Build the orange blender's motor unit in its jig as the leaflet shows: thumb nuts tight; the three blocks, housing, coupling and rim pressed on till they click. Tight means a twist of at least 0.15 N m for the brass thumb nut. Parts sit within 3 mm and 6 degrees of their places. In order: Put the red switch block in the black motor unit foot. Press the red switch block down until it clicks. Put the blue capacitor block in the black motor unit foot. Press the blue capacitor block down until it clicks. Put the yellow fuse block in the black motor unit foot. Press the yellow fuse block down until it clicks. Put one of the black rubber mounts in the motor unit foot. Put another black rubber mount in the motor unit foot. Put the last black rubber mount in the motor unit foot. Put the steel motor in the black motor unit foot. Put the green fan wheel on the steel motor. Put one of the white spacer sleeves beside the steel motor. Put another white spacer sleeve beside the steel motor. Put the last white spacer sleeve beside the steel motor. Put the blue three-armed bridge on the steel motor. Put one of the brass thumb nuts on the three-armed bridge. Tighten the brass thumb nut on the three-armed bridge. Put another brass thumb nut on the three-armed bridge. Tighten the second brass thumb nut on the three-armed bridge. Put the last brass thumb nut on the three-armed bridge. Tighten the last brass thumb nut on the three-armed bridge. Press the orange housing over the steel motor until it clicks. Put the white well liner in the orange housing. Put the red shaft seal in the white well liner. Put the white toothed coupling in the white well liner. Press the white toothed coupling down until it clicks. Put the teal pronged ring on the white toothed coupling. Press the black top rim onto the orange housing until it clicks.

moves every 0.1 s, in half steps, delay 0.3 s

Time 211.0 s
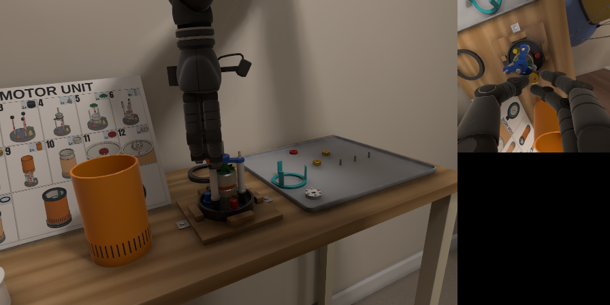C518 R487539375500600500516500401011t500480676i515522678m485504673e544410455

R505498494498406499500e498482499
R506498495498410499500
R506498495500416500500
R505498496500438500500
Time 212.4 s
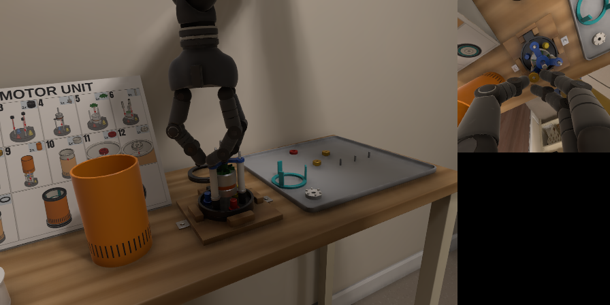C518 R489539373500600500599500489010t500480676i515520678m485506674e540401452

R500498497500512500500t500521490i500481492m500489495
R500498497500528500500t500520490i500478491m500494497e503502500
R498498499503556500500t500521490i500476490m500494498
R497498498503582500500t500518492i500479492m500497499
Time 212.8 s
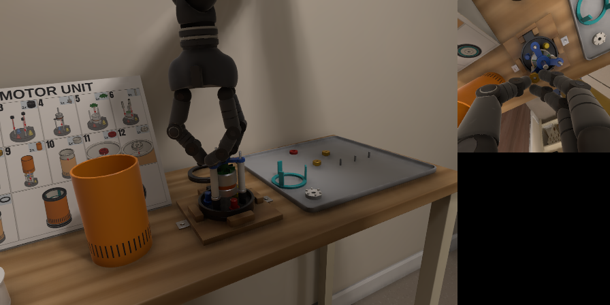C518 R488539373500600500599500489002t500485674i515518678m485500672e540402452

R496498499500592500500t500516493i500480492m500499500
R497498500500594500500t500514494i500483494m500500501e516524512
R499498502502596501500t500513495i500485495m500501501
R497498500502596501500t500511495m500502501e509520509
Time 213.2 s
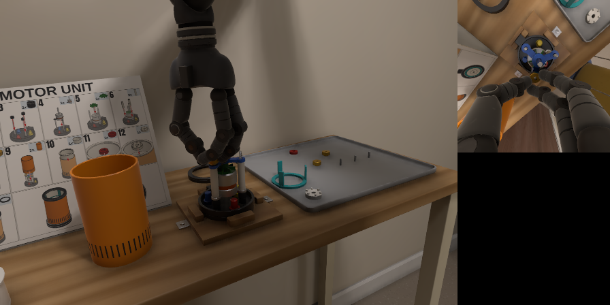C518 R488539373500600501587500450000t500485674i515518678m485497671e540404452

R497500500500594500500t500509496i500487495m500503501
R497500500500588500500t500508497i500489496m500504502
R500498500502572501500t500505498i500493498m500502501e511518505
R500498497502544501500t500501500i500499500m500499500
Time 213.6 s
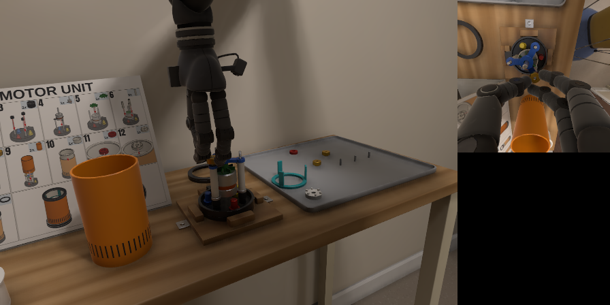C518 R487539375500600500532500405002t500484675i515518678m485499673e543408454

R499498494500514500500t500499500i500501500m500499499
R499498494500490500500t500499499i500503500m500501499
R500500493500466500500t500499499i500504500m500502499
R500498493500436500500e494486495
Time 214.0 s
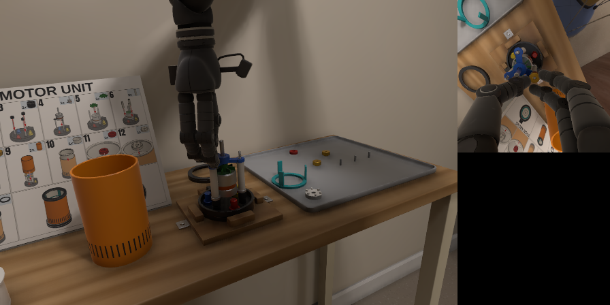C518 R487539375500600500481500402005t500483676i515518678m485501674e545411455

R500498493500414500500i500499500
R501496491500406500500i500498500
R504498491500406500500e495484496
R503498492500406500500e494478495
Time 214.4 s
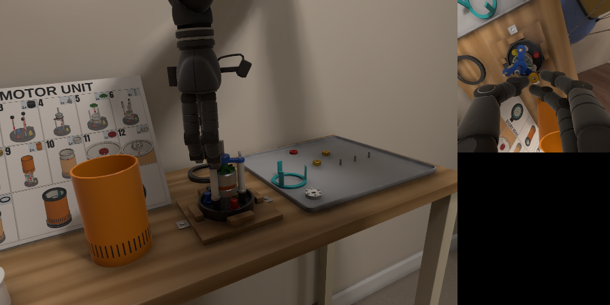C518 R487539375500600500507500400010t500480675i515522678m485502673e543410454

R505496494498406499500e495480494
R506496495498410499500e498482496
R506498495500416500500t500497501i500499500m500507503e502486501
R502496497500438500500t500498501m500510505e500488500
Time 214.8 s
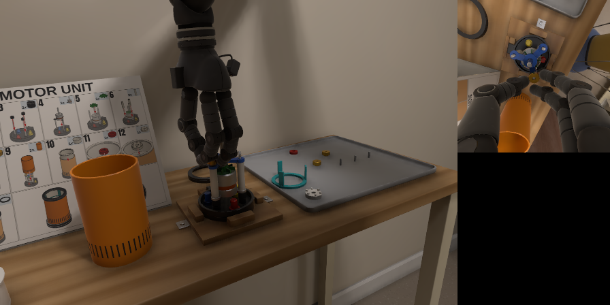C518 R487539373500600500572500430009t500480675i515520678m485502673e541405453

R502500497500468500500t500511496i500489496m500501501
R500498497500496500500t500524489i500480492m500488495
R500498497500518500500t500530485i500475489m500478490
R498498499500544500500t500526487m500483492
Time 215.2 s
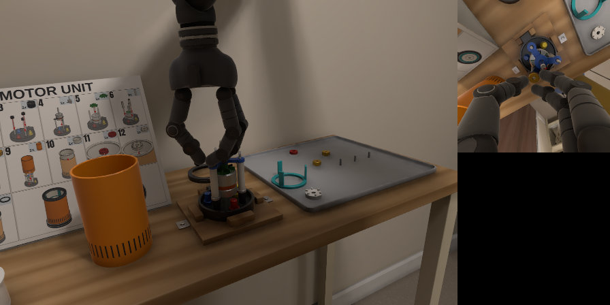C518 R488539373500600500599500484013t500478676i515519678m485508675e540401452

R497496498502574501500t500524488i500474489m500490496e508514506
R497498498502590501500t500520491i500478491m500495498
R497498498500594500500t500517492i500480492m500497499
R498498499500596500500t500514494i500482493m500499500e516520512
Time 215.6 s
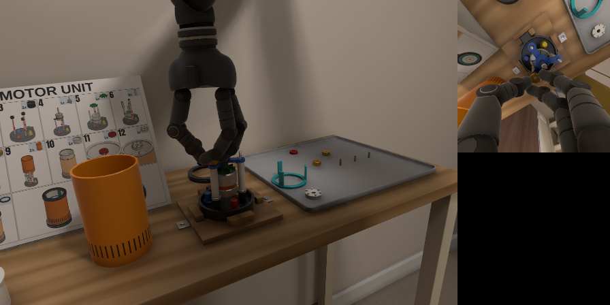C518 R488539373500600500596500472000t500485674i515518678m485496671e540403452

R497498500500596500500t500512495i500484494m500501501
R498498499500596500500t500510496i500486495m500502501
R498498499502592501500t500509496i500487495m500503501
R500498500503582500500t500507498i500490497
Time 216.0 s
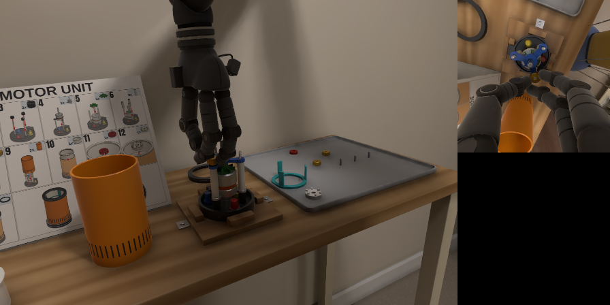C518 R487539374500600500562500422000t500485674i515518678m485496672e542406454

R498498499500554500500t500503499i500496499m500500501e505508504
R498500496500524500500t500500499i500501500m500499500
R499498494500500500500t500499500i500502500m500500499
R499498494500480500500t500498499i500504499m500502499
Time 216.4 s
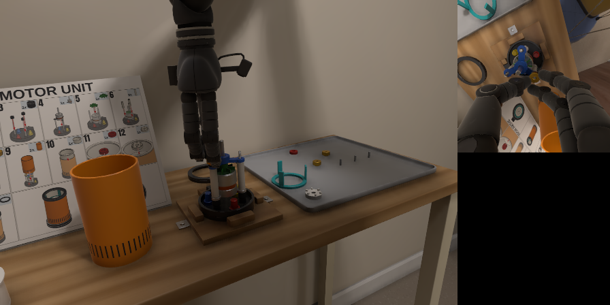C518 R487539375500600500497500400002t500484675i515518678m485498673e544411455

R500500493500448500500i500503500m500503500
R501500491500420500500i500501500e494488495
R501498491500408500500i500499500e494482495
R501496491500406500500t500501500i500498500e494482495
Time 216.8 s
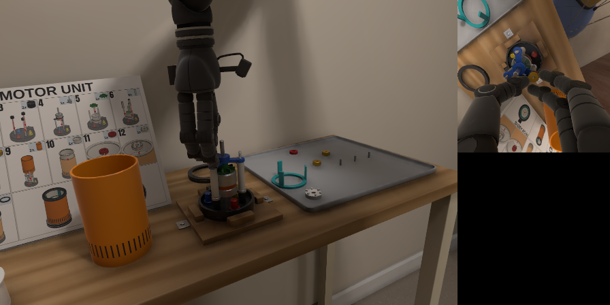C518 R487539375500600500487500401007t500480675i515519678m485499672e544411455

R505496494498406499500e498478499
R505496494498406499500e500478500
R506498495500408500500e500482500
R505498496500412500500e500482500
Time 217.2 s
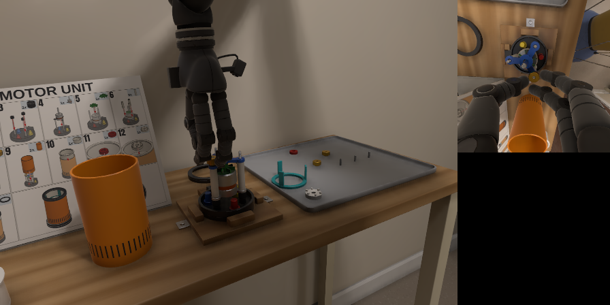C518 R487539374500600501552501414008t500480675i515520678m485501673e542407453

R504498495500426500500t500496502i500496500m500514505
R504498495500456500500t500498501i500499500m500509505
Rt500511496i500490496m500497500
R500498497500510500500t500525489i500481492m500482492
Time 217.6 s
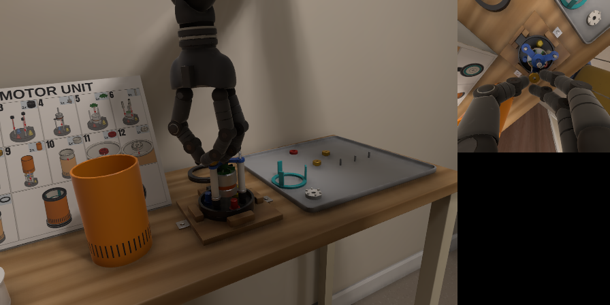C518 R488539373500600500595500469008t500480675i515520678m485501673e540402452

R497498498500532500500t500529485i500476489m500477488
R497496498500562500500t500520491i500480492m500488494
R498498499500586500500t500517493m500495499e509518504
R497498500502594501500m500495499
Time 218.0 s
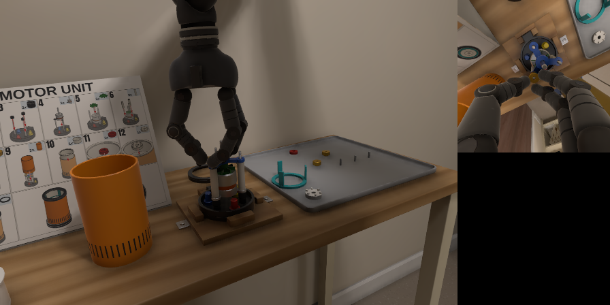C518 R488539373500600500599500484004t500483674i515517677m485502674e540402452

R497498500501594498500t500516493i500480492m500496498
R497498500501594498500t500515494i500482494m500496499e510526507
R498498499500596500500t500512496i500485495m500499500
R498500499502592501500t500509497i500487496m500501501
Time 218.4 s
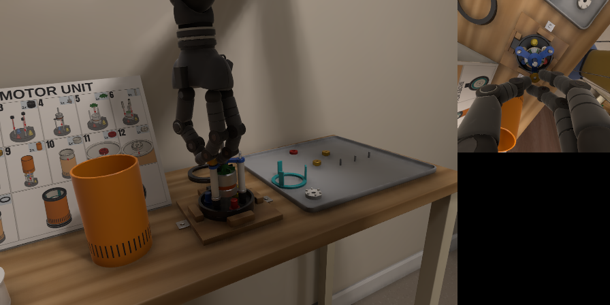C518 R487539374499600500574501433000t500485674i515518677m485496672e541405453

R500500500502586501500t500507497i500489496m500503501
R498498499500566500500t500504498i500495498m500501500e508506503
R500500497500536500500t500501500i500501500m500499500
R498500496500508500500t500499500i500502500m500500499
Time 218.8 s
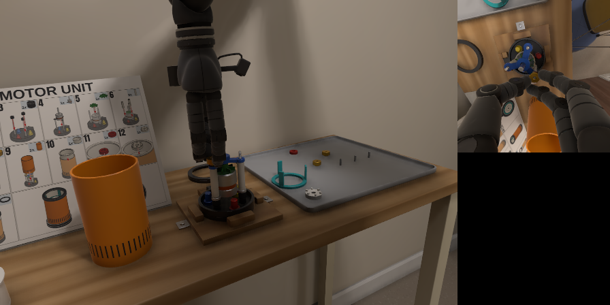C518 R487539375500600500511500401001t500484675i515517678m485496673e544410455

R499500494500486500500t500498500i500503500m500502500
R500500493500460500500t500497499i500504500m500504500
R501498491500430500500i500503500
R501496491500412500500i500499500e494484495
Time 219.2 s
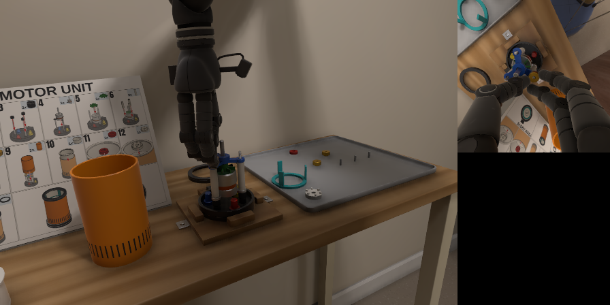C518 R487539375500600500481500402004t500482676i515519678m485497673e544411455

R503496492500406500500i500499500e494478495
R503498492500406500500m500505501e495480496
R503498492500406500500t500501501m500515503e497482498
R505498494498406499500m500516504e498480499
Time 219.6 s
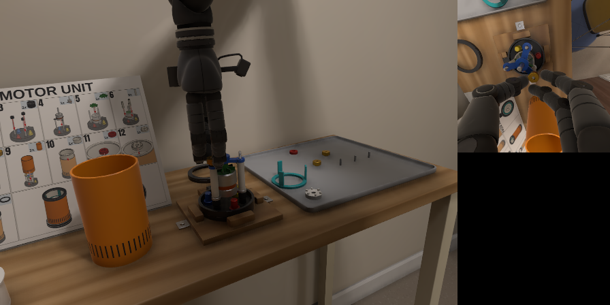C518 R487539374500600500528500404010t500479675i515522678m485501673e543409454

R505496496498410499500t500500501m500513503
R505498496500418500500m500507502
R505500496500444500500t500499501m500504501
R502496497500474500500
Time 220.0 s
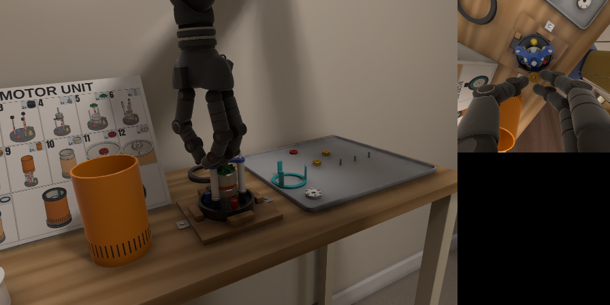C518 R488539373500600500585500448015t500479675i515521678m485512676e540404452

R501496496500492500500
R500498497
hold
hold
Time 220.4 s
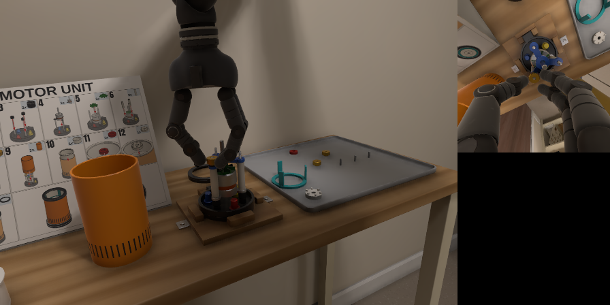C518 R489539373500600500599500488019t500478676i515521678m485519678e540402452

hold
Rt500504500i500496500m500497500
Rt500505500i500495500m500496500
Rt500501500i500499500m500500501
Rt500508497i500493497m500495498
Rt500518491i500485493m500487494
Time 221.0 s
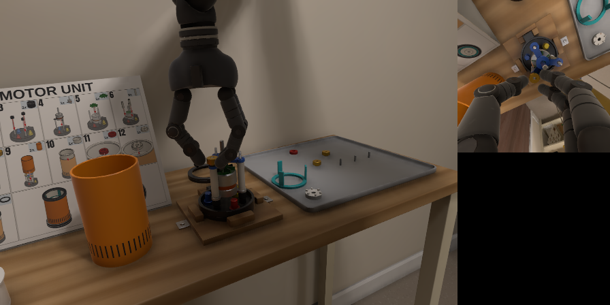C518 R489539373500600500599500489018t500479677i515520678m485519678e540402452

Rt500525488i500480492m500482492
R501498496500502500500t500522489i500481492
R501498496500512500500t500521490i500478491m500492497
R501498498500526500500t500519491i500478491m500498500
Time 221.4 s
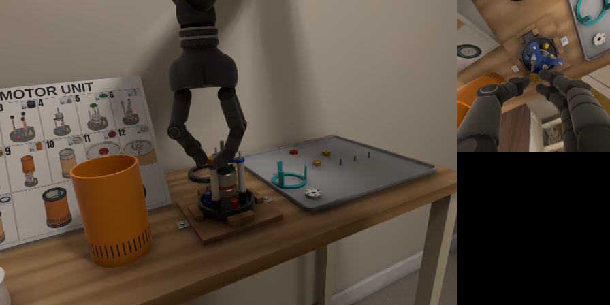C518 R488539373500600500599500489010t500483676i515518678m485513676e540402452

R500498497502554501500t500517492i500479492m500500501e508508506
R498498499502582501500t500515494i500483494m500503502
R497498498500594500500t500513495m500503502
R497498498500596500500t500512495i500485495m500504502e513520509
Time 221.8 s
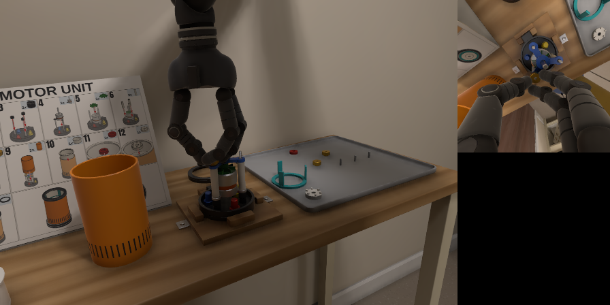C518 R488539373500600500598500482001t500486675i515519678m485500671e540402452

R497498500500596500500t500511495i500486495m500504501
R497498500500596500500t500509496i500488496m500504501
R498498499503594500500t500508497i500489497m500504502
R500498500503588500500i500488495
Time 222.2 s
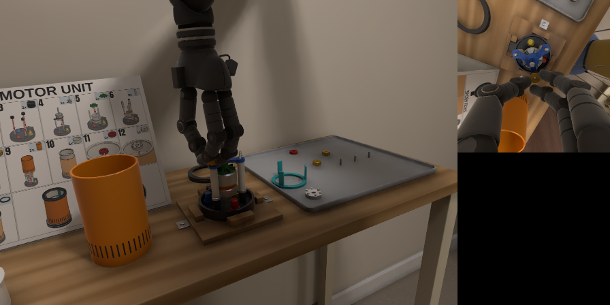C518 R487539374500600500564500423004t500485676i515518678m485503673e542406453

R498498499500572500500t500506498i500493498m500501500e511512505
R498500499500544500500t500502499i500499500m500498499
R498498496500514500500t500500499i500502500m500499499
R499498494500490500500t500498500i500503500m500502500
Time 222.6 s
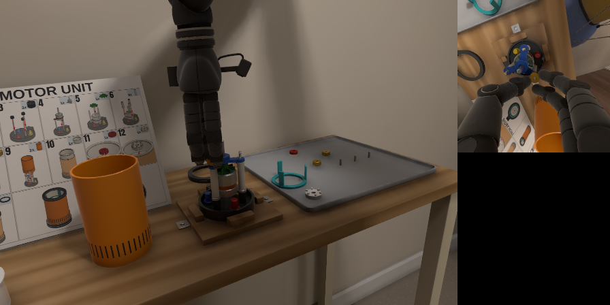C518 R487539375500600500499500400007t500484676i515518678m485507675e544411455

R499500494500466500500i500503500m500503500
R500500493500436500500
R501498491500414500500t500500499i500499500e495482496
R503496490499408502500i500499500e495474496
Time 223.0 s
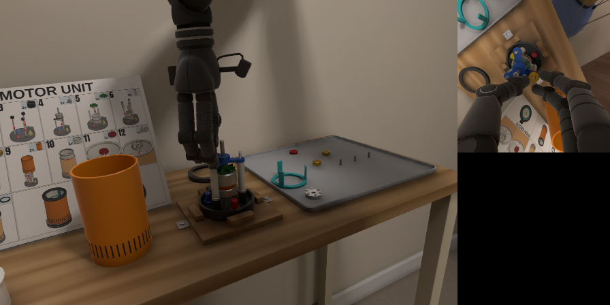C518 R487539375500600500484500401010t500481676i515519678m485507674e544411455

R503496490500406500500
R503496492500406500500
R505500494498406499500
R505496496500410500500e502480501
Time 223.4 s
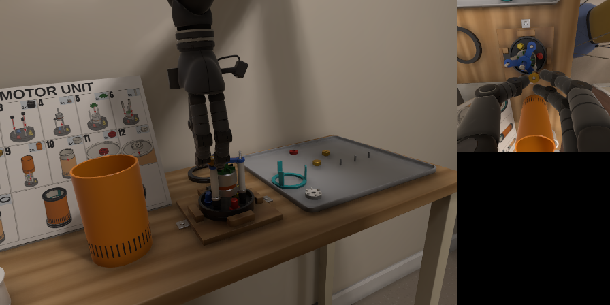C518 R487540374500600500542500409012t500480676i515520678m485509674e542408454

R505498496500416500500t500499501i500499500m500505503
R504498495500438500500t500503501i500495500m500506504
R502498497500468500500
R501496498500496500500t500505498i500495498m500499500
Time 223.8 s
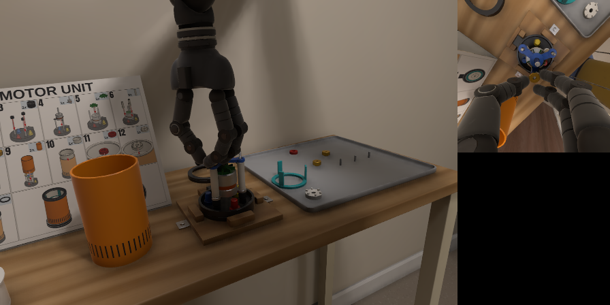C518 R488539373500600500591500459012t500480676i515520678m485509674e540403452

R500498497500516500500t500516493i500486494m500488495e506498505
R497498498500544500500t500517491i500485493m500487494
R496496499500574500500t500510496i500490496m500495498
R496496499500590500500t500506498i500490497m500501501e513520509
